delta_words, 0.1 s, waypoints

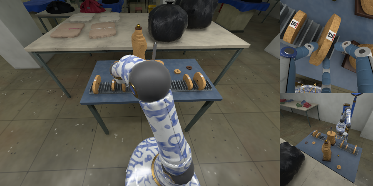R -117 523 584, -1 81 59, 100 -1 4, 39, tips 0 -28 147, 24 14 146, -24 14 147. Base. Head -7 49. Camera 644, 0 75 66, 100 0 0

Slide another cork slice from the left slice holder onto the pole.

R down 9 away 2 tipaway 0 open 1t500499500i499500500m499501500 B500500500 E505502
